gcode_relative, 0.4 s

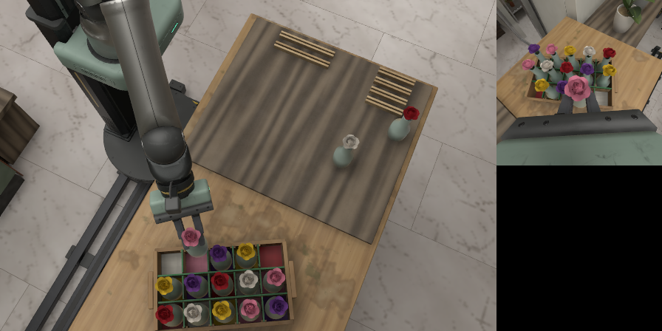R 495 -416 1037, 42 -51 -75, -77 -63 0, 21. Base. Camera 665 -517 1946, -14 30 -94, 91 42 0

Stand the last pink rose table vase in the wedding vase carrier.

G91 G1 X0.9 Y-20.1 Z-26.8 A-0.2 B0.0 C-2.5 S0.0
